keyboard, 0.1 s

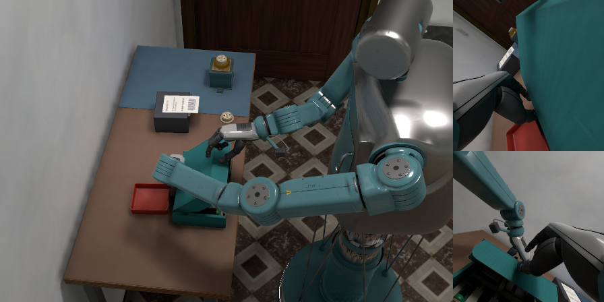R -31 1180 950, -55 81 -19, -83 -55 6, 15, tips 15 26 125, 15 67 126, 6 44 74. L -150 1313 960, -11 99 1, -4 0 -100, 13, tips 13 -28 124, 15 -67 125, 7 -43 72. Base. Camera 2213, 0 77 63, 100 0 0

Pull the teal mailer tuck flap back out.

R> d15 f2 s3 i1 q2 L> x1
